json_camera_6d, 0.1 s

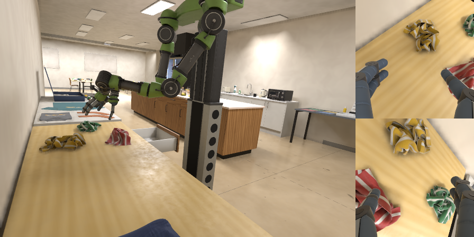R -559 -49 1461, -63 78 1, -76 -62 18, 126, tips 0 -75 145, 12 74 146, -12 74 146. L -498 -48 1142, -61 73 31, 26 -18 95, 100, tips 0 59 145, 12 -58 147, -12 -58 146. Base. Camera 1309, 7 -98 -21
{"right": {"position": [-0.559, -0.049, 1.461], "rotation": [-0.147, -0.106, -0.983, -0.763, -0.620, 0.181], "gripper": 0.126, "thumb": [0.000, -0.075, 0.145], "index": [0.012, 0.074, 0.146], "middle": [-0.012, 0.074, 0.146]}, "left": {"position": [-0.498, -0.048, 1.142], "rotation": [-0.748, -0.659, 0.075, 0.257, -0.184, 0.949], "gripper": 0.100, "thumb": [0.000, 0.059, 0.145], "index": [0.012, -0.058, 0.147], "middle": [-0.012, -0.058, 0.146]}, "base": [0.000, 0.000, 0.000]}

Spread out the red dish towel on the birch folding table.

{"right": {"position": [-0.539, -0.044, 1.456], "rotation": [-0.303, -0.234, -0.924, -0.745, -0.546, 0.383], "gripper": 0.126, "thumb": [0.000, -0.075, 0.145], "index": [0.012, 0.074, 0.146], "middle": [-0.012, 0.073, 0.146]}, "left": {"position": [-0.497, -0.048, 1.142], "rotation": [-0.747, -0.660, 0.075, 0.257, -0.183, 0.949], "gripper": 0.100, "thumb": [0.000, 0.059, 0.145], "index": [0.012, -0.058, 0.146], "middle": [-0.012, -0.058, 0.146]}, "base": [0.000, 0.000, 0.000]}
